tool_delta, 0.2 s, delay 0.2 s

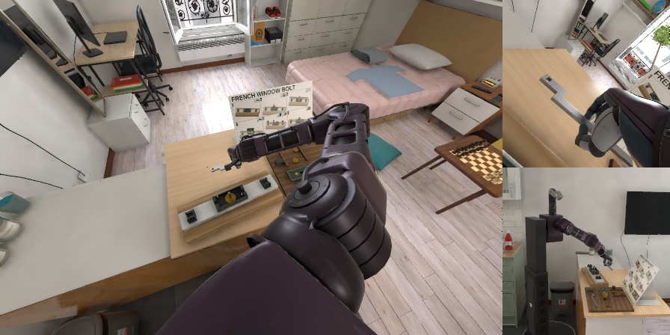R -67 558 408, -2 100 0, -51 -1 86, 3, tips 15 27 90, 15 48 92, 6 38 53, -9 35 47, -18 35 43. Base. Head -48 55. Camera 689, 0 82 57, 100 0 0

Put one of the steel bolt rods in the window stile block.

R486404525500498508497t501507497i501493496m500500500r500500500l500500500 B500500500
